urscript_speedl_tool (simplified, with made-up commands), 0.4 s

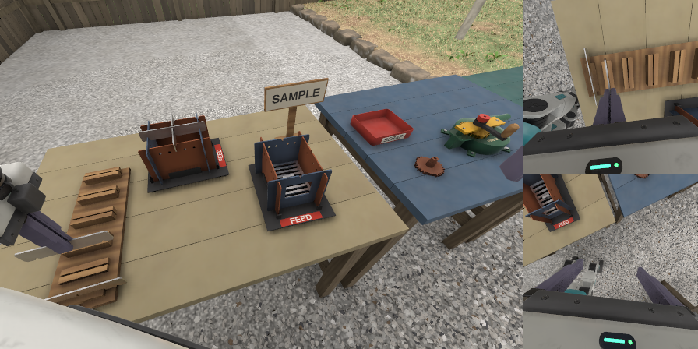R 360 184 160, 0 100 0, 97 0 -26, 128. L -392 419 193, 0 100 1, -31 0 95, 3. Head 15 48. Camera 1354, 0 74 67, 100 0 0

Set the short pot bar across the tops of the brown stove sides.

right: speedl(in_tool([0.000, 0.000, 0.000, 0.00, 0.00, 0.00]), a=5)
right: rq_move(0)
left: speedl(in_tool([-0.199, 0.034, -0.122, -0.01, 0.00, 0.03]), a=5)
left: rq_move(255)
set_head([0.00, 0.00])
